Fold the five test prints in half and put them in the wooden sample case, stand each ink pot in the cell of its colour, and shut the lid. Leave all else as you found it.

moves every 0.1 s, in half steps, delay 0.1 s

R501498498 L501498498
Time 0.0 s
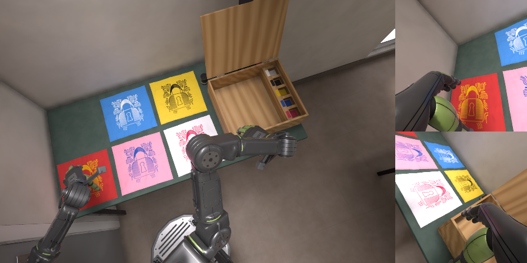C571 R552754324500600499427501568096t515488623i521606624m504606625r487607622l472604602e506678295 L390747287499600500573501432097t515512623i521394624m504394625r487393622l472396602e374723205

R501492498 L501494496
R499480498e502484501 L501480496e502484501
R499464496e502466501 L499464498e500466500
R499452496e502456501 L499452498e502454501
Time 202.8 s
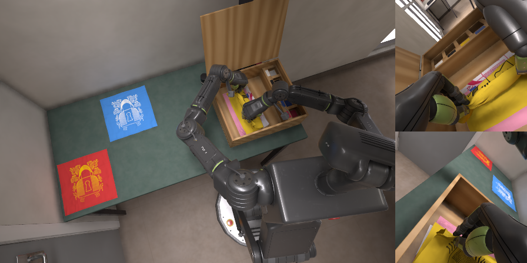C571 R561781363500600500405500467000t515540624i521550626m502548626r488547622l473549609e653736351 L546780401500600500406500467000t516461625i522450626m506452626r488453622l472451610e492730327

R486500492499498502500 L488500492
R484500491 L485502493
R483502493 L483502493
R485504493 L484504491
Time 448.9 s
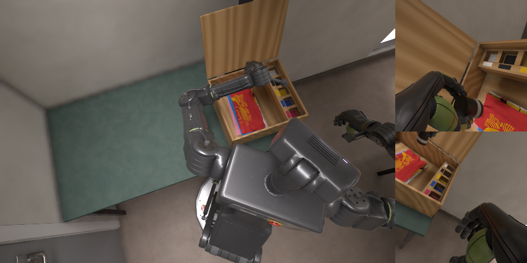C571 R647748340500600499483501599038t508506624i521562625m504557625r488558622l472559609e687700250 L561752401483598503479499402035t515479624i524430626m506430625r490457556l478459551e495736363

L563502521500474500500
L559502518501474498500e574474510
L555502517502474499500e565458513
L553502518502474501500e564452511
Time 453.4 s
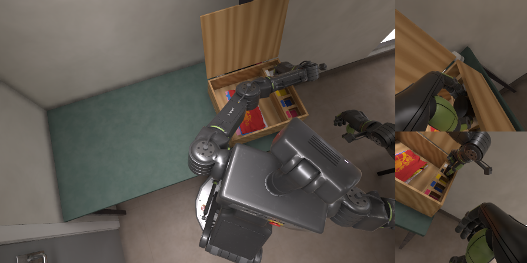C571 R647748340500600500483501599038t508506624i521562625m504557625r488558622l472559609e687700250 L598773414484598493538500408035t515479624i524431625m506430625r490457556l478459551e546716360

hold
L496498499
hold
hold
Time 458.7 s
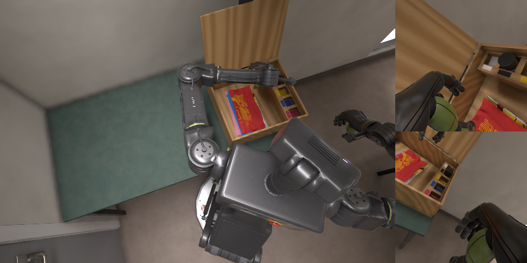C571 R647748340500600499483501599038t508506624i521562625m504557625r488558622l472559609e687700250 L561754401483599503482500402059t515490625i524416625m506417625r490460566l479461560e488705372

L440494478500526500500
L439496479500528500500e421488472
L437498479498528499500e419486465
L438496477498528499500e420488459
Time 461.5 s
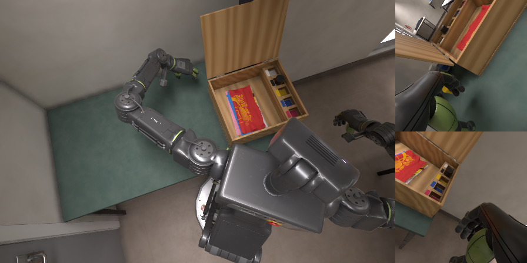C571 R646748340501600499483501599038t508506624i521562625m504557625r488558622l472559609e687700250 L484772418500598520400501498059t515490625i523416625m506417625r490460566l479461560e440700342

L546520554502506501500
L547516546502506501500
L540510535502506501500
L527506523
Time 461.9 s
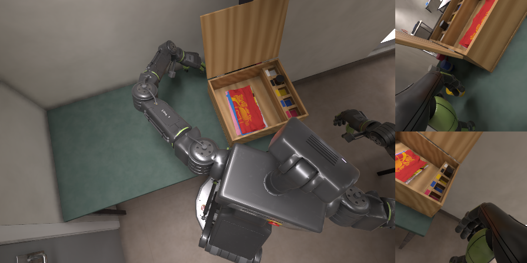C571 R646748340500600499483501599038t508506624i521562625m504557625r488558622l472559609e687700250 L494777431501598520400500504059t515490625i523416625m506417625r490460566l479461560e455707356

L514502510500502500500
hold
hold
hold
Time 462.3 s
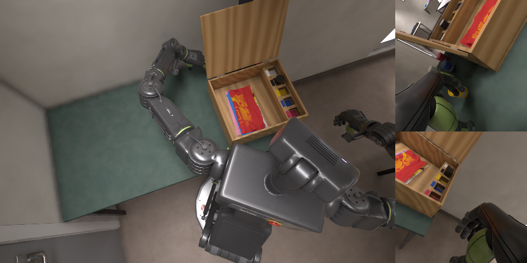C571 R646748340500600499483501599038t508506624i521562625m504557625r488558622l472559609e687700250 L496778432501598520400500505059t515490625i524416625m506417625r490460566l479461560e457707358

L506498502
L513498504
L520498508
L526498512
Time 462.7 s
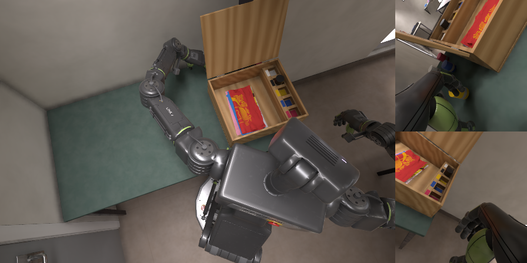C571 R646748340500600499483501599038t508506624i521562625m504557625r488558622l472559609e687700250 L498778433501598520400500505059t515490625i524416625m506417625r490460566l479461560e458708359

L534500512e526498516
L538502514502498501500
L537502515
L537504515
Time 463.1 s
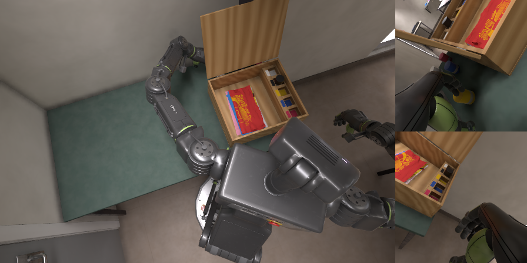C571 R646748340500600499483501599038t508506624i521562625m504557625r488558622l472559609e687700250 L506779437501598521400500504059t515490625i523416625m506417625r490460566l479461560e465708363

L537504515
L536506513
L532506512
L526506510
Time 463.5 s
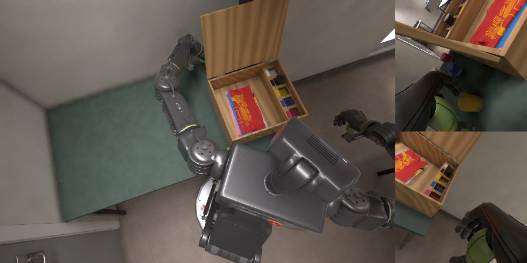C571 R646748340500600499483501599038t508506624i521562625m504557625r488558622l472559609e687700250 L513780440501598521400500504059t515490625i523416625m506417625r490460566l479461560e471710366

L521506506
L513504504
L506500502
hold
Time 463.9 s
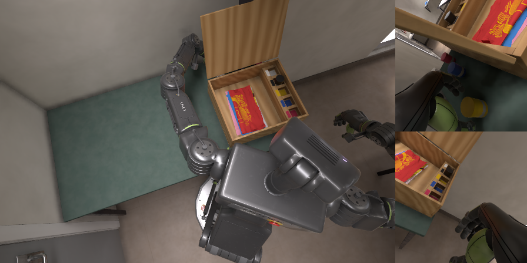C571 R646748340500600499483501599038t508506624i521562625m504557625r488558622l472559609e687700250 L518782442501598521400500504059t515490625i524416625m506417625r490460566l479461560e476712368

hold
hold
hold
L501498498
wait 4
L501502498
L501506498
L501510498
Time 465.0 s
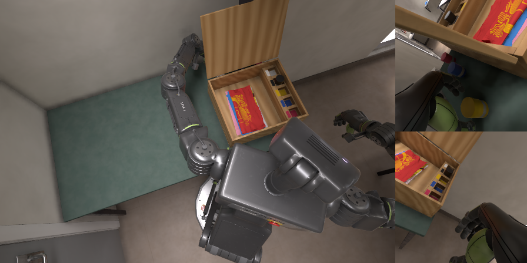C571 R646748340500600499483501599038t508506624i521562625m504557625r488558622l472559609e687700250 L518782442501598521400500504059t515490625i524416625m506417625r490460566l479461560e477712368

L499510498
L499512498
L499512498502502501500
L501510498
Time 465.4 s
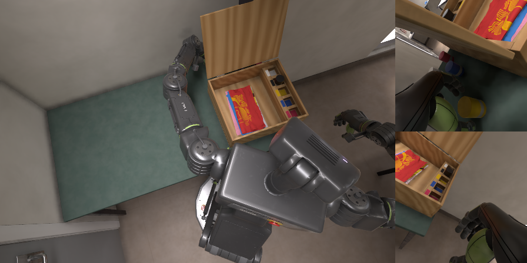C571 R646748340500600499483501599038t508506624i521562625m504557625r488558622l472559609e687700250 L518785442501598521400500504059t515490625i524416625m506417625r490460566l479461560e478714368

L498506499
L499504498
hold
hold
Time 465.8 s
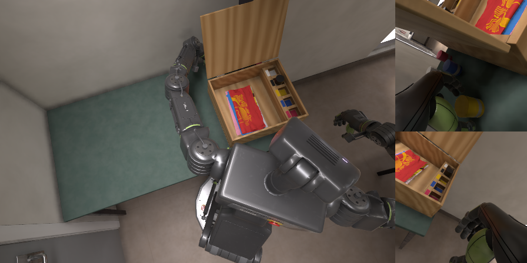C571 R646748340500600499483501599038t508506624i521562625m504557625r488558622l472559609e687700250 L518787442501598521400500505059t515490625i524416625m506417625r490460566l479461560e479715368

hold
Lt500495500i500505500m500505500
hold
Li500505500m500505500
Lt499496500i500505500m500505500
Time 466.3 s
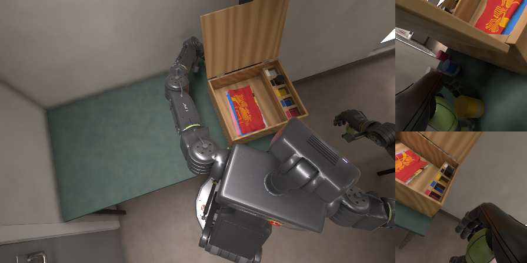C571 R646748340500600499483501599038t508506624i521562625m504557625r488558622l472559609e687700250 L518787442501598521400500505051t516486625i523421625m506421626r490460566l479461560e479715368

Lt499496500i500505500m500505500
Lt500496500i500505500m500505500
Lt500496500i500505500m500505500
Lt500495500i500505500m500505500
